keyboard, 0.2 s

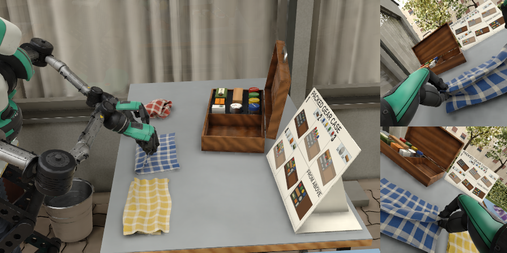R -160 803 1381, 18 97 14, 98 -19 5, 0, tips 14 37 126, 23 48 125, 7 48 126, -10 43 56, -22 42 51. L -202 831 1611, 46 88 -9, -88 45 -12, 0, tips 14 -39 125, 25 -48 125, 6 -49 125, -10 -43 56, -22 -42 51. Base. Camera 1702, -1 46 89, 100 3 0

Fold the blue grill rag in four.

R> d6 f3 L> d3 f1 l2
